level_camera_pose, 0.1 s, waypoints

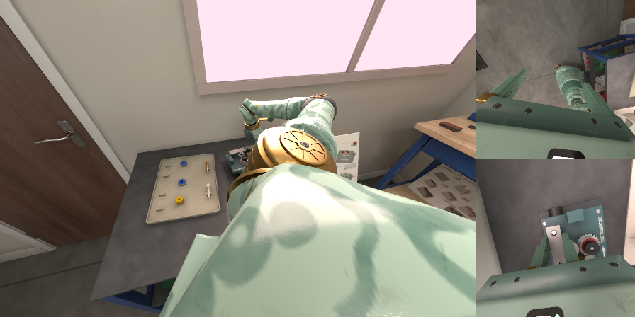R 98 496 649, 25 96 11, 37 1 -93, 26. L -495 168 -293, -1 100 0, 27 0 96, 110. Base. Head -74 42. Camera 592, 0 67 74, 100 0 0
R524624412525596511537501407026 L376542177499600500527500596110 B500500500 E500500

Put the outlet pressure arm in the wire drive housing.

R524624412525596511538501407030 L376542177500600500527500596110 E502500
